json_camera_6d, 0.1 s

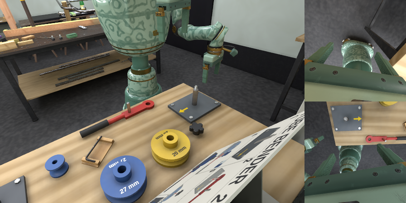R 72 -226 574, 6 82 58, -68 45 -57, 110. L 296 -129 877, 6 82 58, -68 45 -57, 110. Base. Camera 1252, -6 -82 -58
{"right": {"position": [0.072, -0.226, 0.574], "rotation": [0.727, 0.358, -0.586, -0.684, 0.455, -0.571], "gripper": 0.110}, "left": {"position": [0.296, -0.129, 0.877], "rotation": [0.728, 0.359, -0.584, -0.683, 0.454, -0.572], "gripper": 0.110}, "base": [0.000, 0.000, 0.000]}

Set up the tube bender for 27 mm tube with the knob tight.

{"right": {"position": [0.072, -0.226, 0.574], "rotation": [0.728, 0.359, -0.585, -0.683, 0.454, -0.571], "gripper": 0.110}, "left": {"position": [0.297, -0.114, 0.888], "rotation": [0.728, 0.359, -0.584, -0.683, 0.454, -0.572], "gripper": 0.110}, "base": [0.000, 0.000, 0.000]}
